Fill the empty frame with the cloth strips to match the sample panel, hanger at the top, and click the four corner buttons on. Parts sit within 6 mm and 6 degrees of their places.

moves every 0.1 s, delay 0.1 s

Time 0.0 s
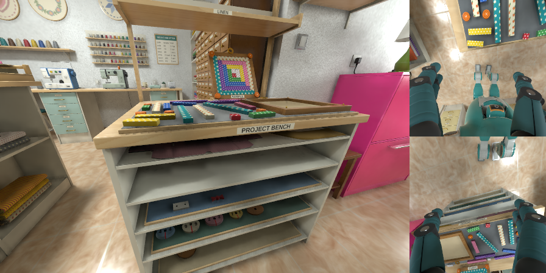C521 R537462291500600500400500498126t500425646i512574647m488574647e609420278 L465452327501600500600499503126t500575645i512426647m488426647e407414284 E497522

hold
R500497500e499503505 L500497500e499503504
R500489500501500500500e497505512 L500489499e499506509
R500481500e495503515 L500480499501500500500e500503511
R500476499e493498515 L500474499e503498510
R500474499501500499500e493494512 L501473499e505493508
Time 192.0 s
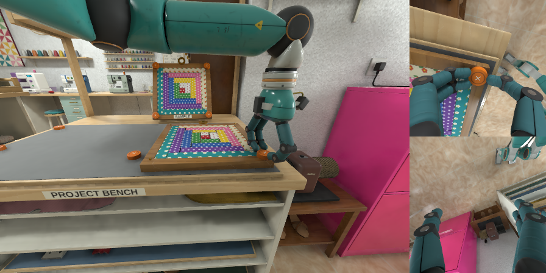C522 R614464242500600500405500532126t500425646i512574647m488574647e620433171 L536538321500600500521500402025t500523630i512482631m488481631e461475319 E518522

L499497500t500505500i500495500m500495500
L499491500t500507501i500492500m500492500
L496490500t500504500
L489494501500499500500t500501499
L473498503501496500500
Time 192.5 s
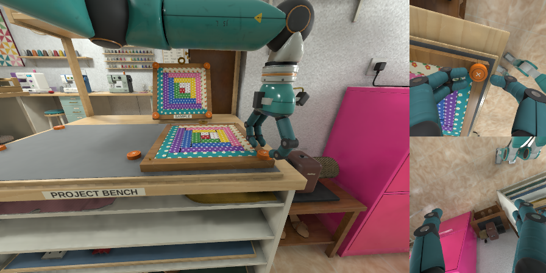C522 R614464242500600500405500532126t500425646i512574647m488574647e620433171 L534535321500600500522500402039t500530630i512474631m488474631e458473320 E518522

L459500504501495500500
L450500506500494500500
L446500506500493501500
L445500506500493501500
L445500505500494500500
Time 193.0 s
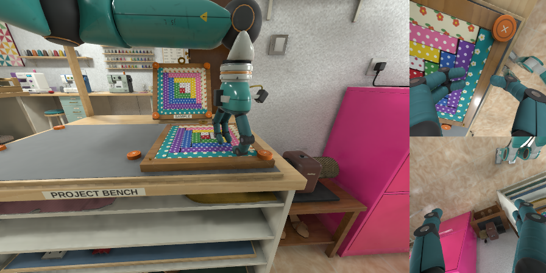C522 R614464242500600501405500532126t500425646i512574647m488574647e620433171 L506534325500600502533502406039t500529629i512472631m488473631e432471321 E518522

L445500505500494500500
L444501506501493501500e450489486
L445500506501493501500e451487482
L445500506500493501500e454487479
L445501506500493501500
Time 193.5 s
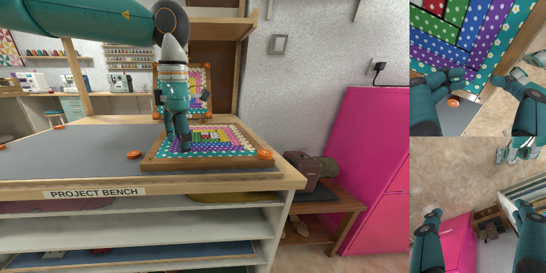C522 R614464242500600501405500532126t500425646i512574647m488574647e620433171 L479534328499600503544503410039t500529629i512472631m488473631e403465313 E518522

L446504505500494501500
L457505505501495500500
L469508503500496500500
L481507502
L491504502500499501500
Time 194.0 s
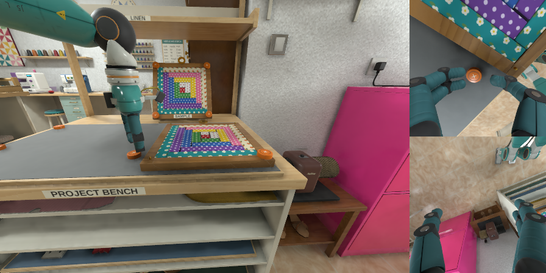C522 R614463242500600501405500532126t500425646i512574647m488574647e620433171 L455537331499600503553504415039t500529629i512472631m488473631e388461302 E518522

L497502501
L499500500
hold
L500500500
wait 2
L501508499
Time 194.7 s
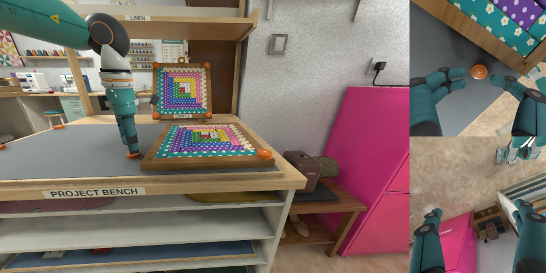C522 R614463242500600500405500532126t500425646i512574647m488574647e620433172 L454537331498600504553504415039t500529629i512472631m488473631e388461302 E518522

L501514499
L501512500
L500506500
L500503499
hold
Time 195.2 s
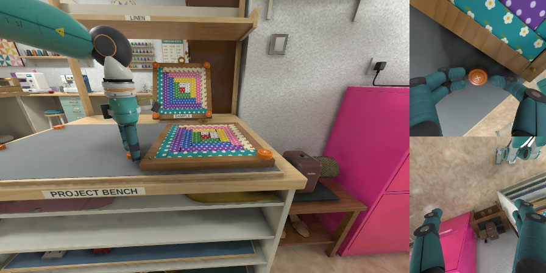C522 R614463242500600500405500532126t500425646i512574647m488574647e620433171 L454542331498600504553504415039t500529629i512472631m488473631e388463303 E518522

L500500500
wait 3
L500501500t500493500i500505500m500505500
hold
L500501500i500505500m500505500
Li500505500m500505500
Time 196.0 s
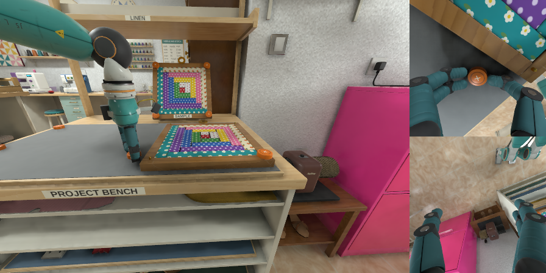C522 R614463242500600500405500532126t500425646i512574647m488574647e620433172 L454543331498600504553504415029t500522629i512477631m488477631e388463303 E518522

Li500505500m500505500
Lt500499500
Lt500502499i500501499m500501499
Lt500500499i500502499m500502499
Lt500497498i500503498m500503498
hold
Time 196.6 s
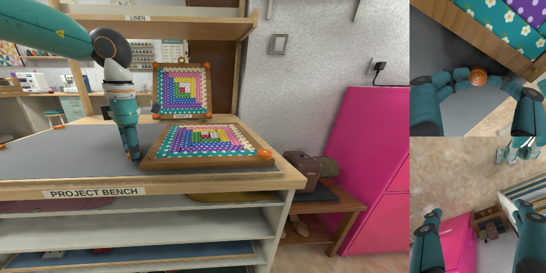C522 R614464242500600500405500532126t500425646i512574647m488574647e620433172 L454543331498600504553504415026t500523629i512480630m488480630e388463303 E518522

Lt500495498i500505498m500505498
Lt500496499
L500499501
L500495500m500504499
L501489499500499500500
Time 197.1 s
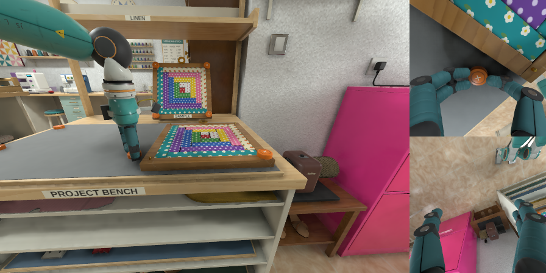C522 R614464242500600500405500532126t500425646i512574647m488574647e620433171 L454542331498600504553504415025t500522629i512480630m488481630e388463303 E518522

L508484494500497499500
L517481487499494499500
L531484477498490499500e516499513
L540490470497488498500e523504518
L529496478498491498500
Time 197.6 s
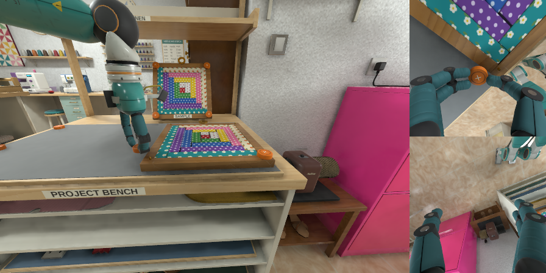C522 R614464242500600500405500532126t500425646i512574647m488574647e620433171 L466534321500600501564501423025t500522629i512480630m488481630e394462307 E518522

L512501490499496499500
hold
L500501499
hold
hold
hold
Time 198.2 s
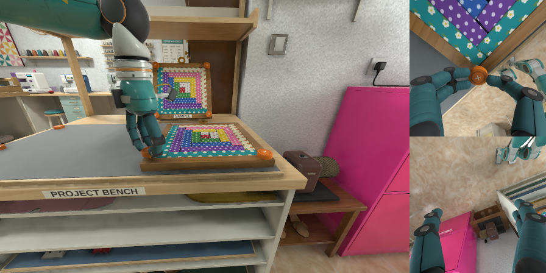C522 R614464242500600500405500532126t500425646i512574647m488574647e620433172 L470534318501600500567500426025t500522629i512480630m488481630e396463308 E518522

L499503501499499500500t500494498i500506498m500505498
L499505500t500490496i500509497m500508497
L500505500t500489495i500510496m500509496
L500504500t500488494i500511495m500510495
L500504500m500510495
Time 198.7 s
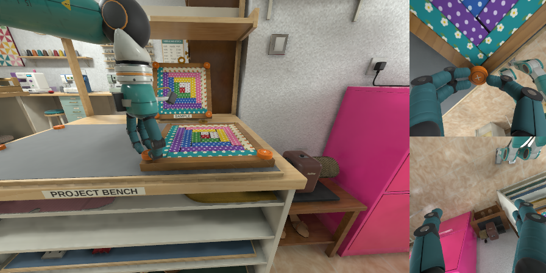C522 R614464242500600500405500532126t500425646i512574647m488574647e620433171 L469536318501600499568499426024t500522629i512480631m488482631e396464309 E518522

L500503500500500501500
hold
hold
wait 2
L500502500
L500503500
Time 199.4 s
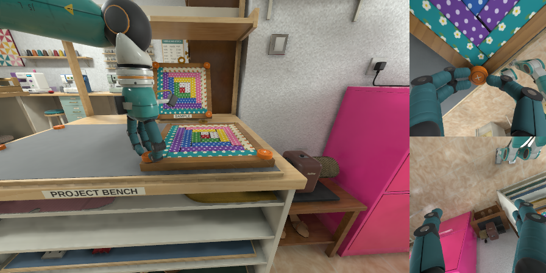C522 R614464242500600500405500532126t500425646i512574647m488574647e620433171 L469537318500600499568500426024t500522629i512480631m488482631e397465309 E518522

L500504500
hold
L500504500
hold
L500504500
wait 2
L500503500t500493497i500506498m500505498
L500502500t500500501i500501500m500501500
Lt500502500i500499500m500499500
L500501500t500503500i500497500m500497500
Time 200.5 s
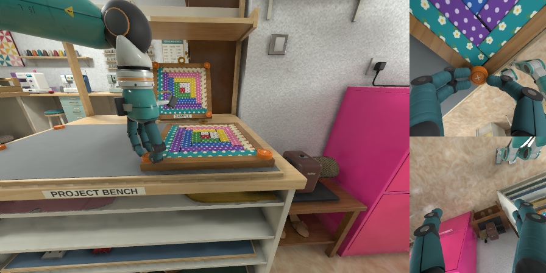C522 R614464242500600500405500532126t500425646i512574647m488574647e620433172 L469537318500600500568500426025t500523629i512480631m488481630e397465309 E518522

L500497500t500504500i500495500m500495500
L499491500t500506500i500493500m500492500
L495491501500499500500t500504500
L487494502500497500500
L470498505500494500500
L453499508501491500500
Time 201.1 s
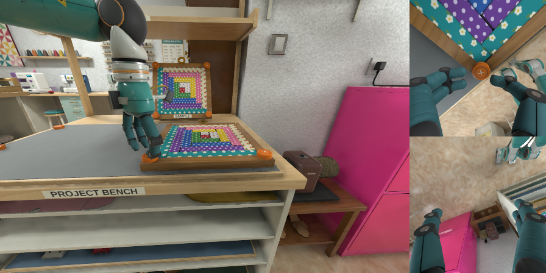C522 R614464242500600500405500532126t500425646i512574647m488574647e620433171 L465534319500600500570500428038t500529629i512473631m488473631e391462304 E518522

L443500510501488500500
L439500511500487501500
L438500511500487501500
L438500511500487501500
L438500511500487501500
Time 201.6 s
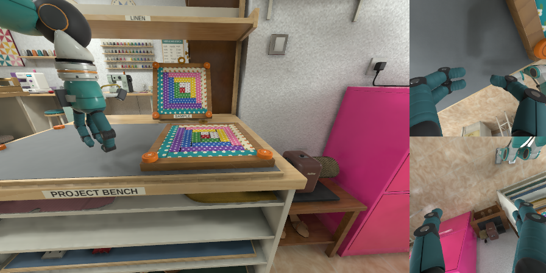C522 R614464242500600501405500532126t500425646i512574647m488574647e620433171 L433534325499600500584501446039t500529629i512473631m488473631e374449284 E518522

L437501511500487501500
L437500511501487501500
L437500511501487501500
L438500511500488501500
L438500511500487501500
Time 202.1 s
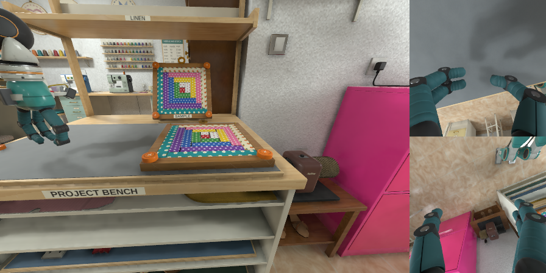C522 R614464242500600501405500532126t500425646i512574647m488574647e620433171 L395534333498600500596502471039t500529629i512473631m488473631e370441272 E518522

L438500511501487501500
L437501511501487501500
L438502510500487501500
L440503510500488501500
L450506509500490501500
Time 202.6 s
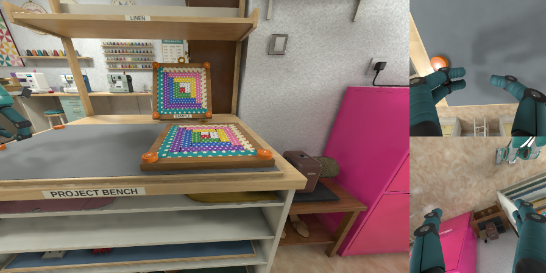C522 R614464242500600501405500532126t500425646i512574647m488574647e620433171 L364535339498600500600502493039t500529629i512473631m488473631e370443273 E518522

L465508506500493502500
L479506503500496502500
L490503502501498501500
hold
hold
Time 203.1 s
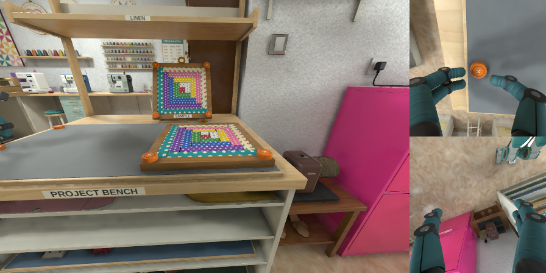C522 R614464242500600500405500532126t500425646i512574647m488574647e620433171 L350537342496600501600504503039t500529629i512473631m488473631e370447276 E518522

hold
hold
hold
L501508501499499500500
L501515502
L501513501
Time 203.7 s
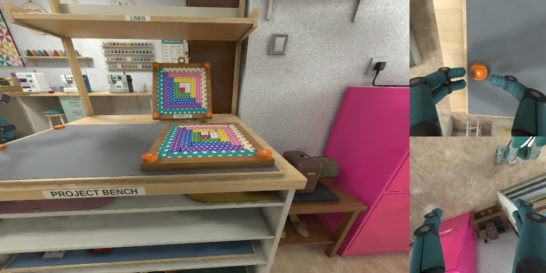C522 R614464242500600500405500532126t500425646i512574647m488574647e620433171 L350541342496600500600504504039t500529629i512473631m488473631e371449278 E518522

L500506500
hold
L500501500
hold
hold
Lt500494500i500504500m500504500
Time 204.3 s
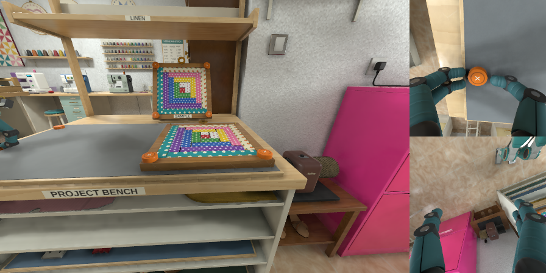C522 R614464242500600500405500532126t500425646i512574647m488574647e620433171 L350542342496600500600504504039t500529629i512473631m488473631e371450278 E518522

L500501500i500505500m500505500
Li500505500m500505500
Lt500497500i500505500m500505500
Li500505500m500505500
Lt500498500
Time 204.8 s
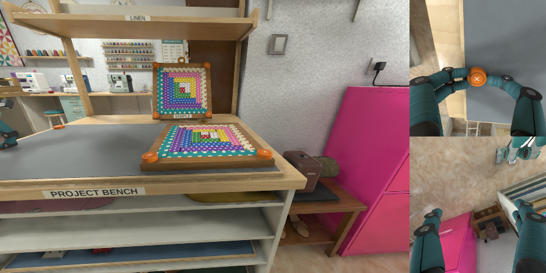C522 R614464242500600500405500532126t500425646i512574647m488574647e620433171 L350543342496600500600504504027t500523630i512479631m488479631e371450278 E518522

Lt500502500i500500499m500501500
Lt500500499i500501499m500501499
Lt500499499m500502499
Lt500497499i500503500m500504499
Lm500503499
hold
L500500500t500497499i500503499m500503499
L500495500
L501489500t500496499i500504499m500504499
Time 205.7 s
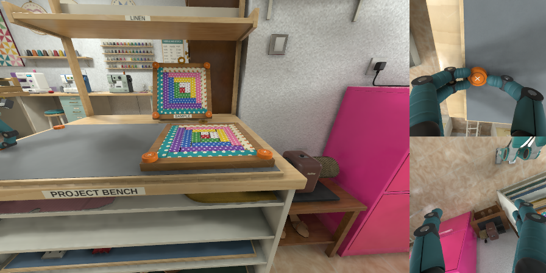C522 R614464242500600500405500532126t500425646i512574647m488574647e620433171 L350542342496600500600504504025t500523629i512481631m488481631e371449278 E518522

L505484502
L513481506t500495498i500504498
L529481512m500504498
L545485518500500499500
L555492521
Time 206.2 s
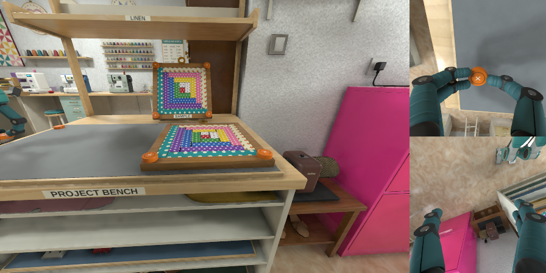C522 R614464242500600500405500532126t500425646i512574647m488574647e620433172 L366532348497600500600503504024t500523630i512481631m488481631e371447278 E518522

L559498523500500499500
L561500524
L560500523
L561500523500500499500
L560500524e519516529
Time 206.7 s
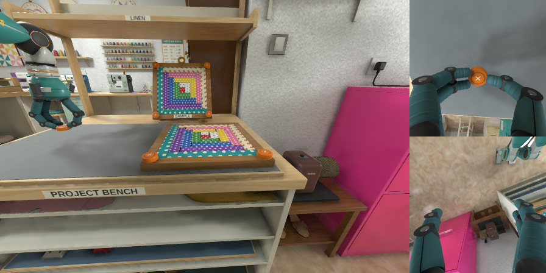C522 R614464242500600500405500532126t500425646i512574647m488574647e620433172 L396532359498600500600502504024t500523630i512481631m488481631e377455289 E518522

L560501524501500499500
L561500523
L561501523500500499500
L560500523i500505498
L560500523
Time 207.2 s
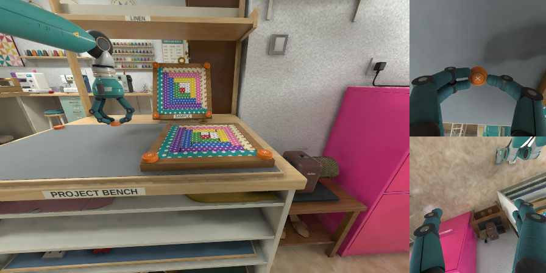C522 R614464242500600500405500532126t500425646i512574647m488574647e620433171 L430532371499600500600501504025t500523630i512481631m488481631e394465307 E518522

L561500523501500499500
L560500523
L558501522
L548503518
L534505513
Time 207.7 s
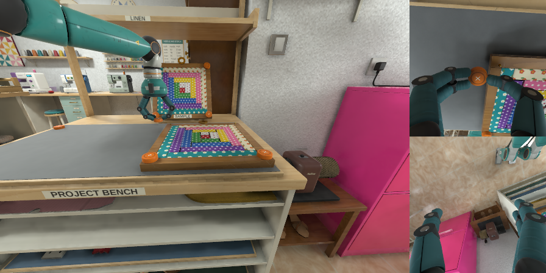C522 R614464242500600500405500532126t500425646i512574647m488574647e620433171 L461533382500600500600500504025t500523630i512481631m488481631e421470319 E518522

L519505508
L508503504
L503502501
L501501500500500499500
hold
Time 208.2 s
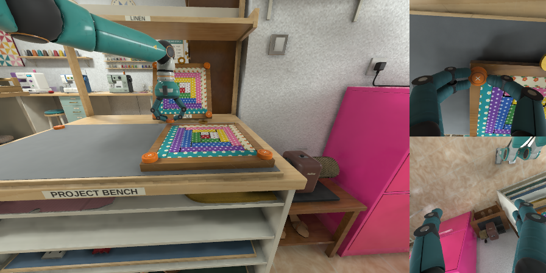C522 R614464242500600500405500532126t500425646i512574647m488574647e620433171 L467534384500600500600500504025t500523630i512481631m488481631e428471321 E518522

hold
hold
L500501500t500492496i500507496m500506497
L501503500500499500500t500488494i500510495m500510496
L501504500i500511495
L500504500t500487494
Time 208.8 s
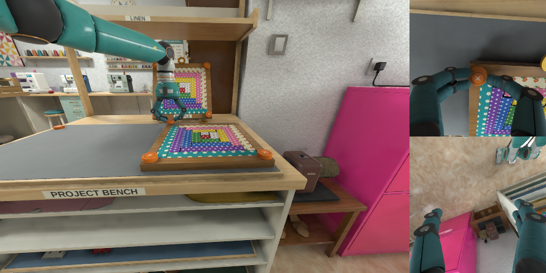C522 R614464242500600500405500532126t500425646i512574647m488574647e620433171 L467535384501600500600499505024t500523630i512482631m488481631e428472321 E518522

L500504500
L500503500t500487493
hold
hold
L500502500
L500503500
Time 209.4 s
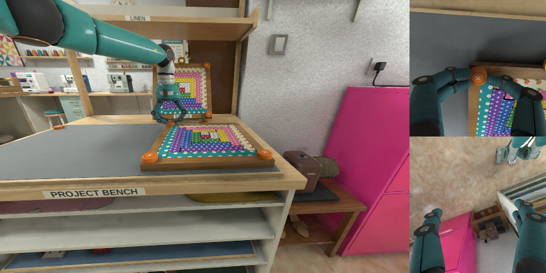C522 R614464242500600500405500532126t500425646i512574647m488574647e620433171 L467536384501600500600499505024t500523630i512482631m488481631e428473321 E518522

L500503500
L500504500
hold
hold
L500503500
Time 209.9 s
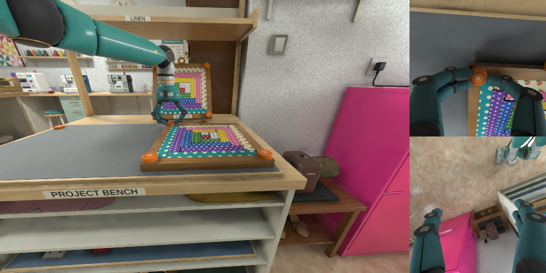C522 R614464242500600500405500532126t500425646i512574647m488574647e620433172 L467537385501600500600499505024t500523630i512481631m488481631e428473321 E518522

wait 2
L500502500t500493497i500506497m500505498
Lt500500501i500501500m500501500
L500501500t500502500i500498500m500499500
L500500500t500503500i500497500m500497500
L500496500t500505500i500495500m500495500
L499491500t500506500i500492500m500491500
L495491499t500504500m500493500
L487496496t500501500m500496500
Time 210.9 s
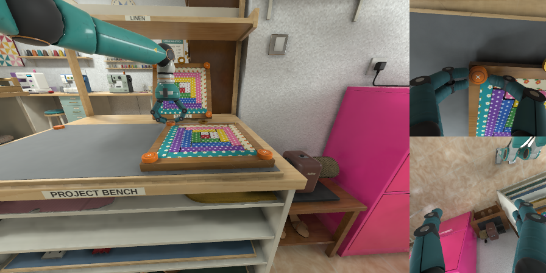C522 R614464242500600500405500532126t500425646i512574647m488574647e620433171 L467535385501600500600499505036t500528630i512476631m488475631e427471321 E518522

L470500492499499500500
L454500489499498501500
L443500485500497501500
L440500484500497500500
L439500484500498500500e456488478
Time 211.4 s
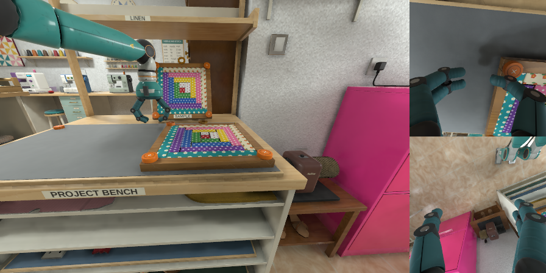C522 R614464242500600501405500532126t500425646i512574647m488574647e620433171 L445534379500600500600500508039t500528630i512473631m488473631e405469313 E518522

L438500484499498501500t500500499
L438500484499497501500
L440500484500497500500
L439500484500497501500
L439500484
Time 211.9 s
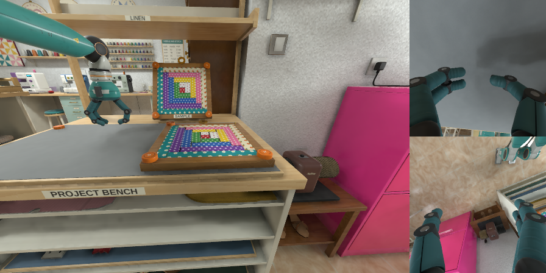C522 R614464242500600501405500532126t500425646i512574647m488574647e620433171 L411534371499600500599501513039t500528629i512473631m488473631e385462300 E518522

L439500484499498501500
L439500484499497501500
L438500483500497501500
L439500484500497500500
L439500484500497501500
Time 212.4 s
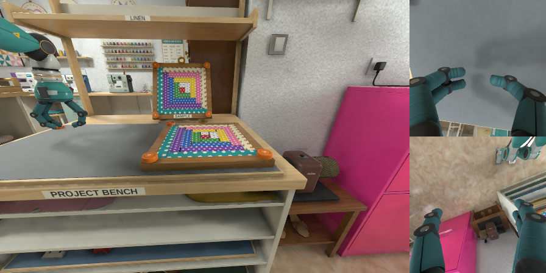C522 R614464242500600501405500532126t500425646i512574647m488574647e620433171 L376534362497600500598503518039t500528629i512473631m488473631e376458289 E518522

L441500484500497501500
L451500487
L464499491500499501500
L479500494
L490500497
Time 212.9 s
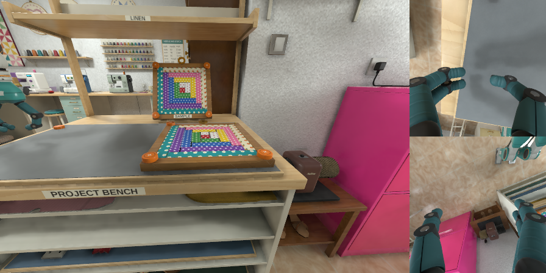C522 R614464242500600501405500532126t500425646i512574647m488574647e620433171 L350534356497600500598503522039t500528629i512472631m488473631e375459287 E518522

hold
hold
hold
L500500500
B501500500
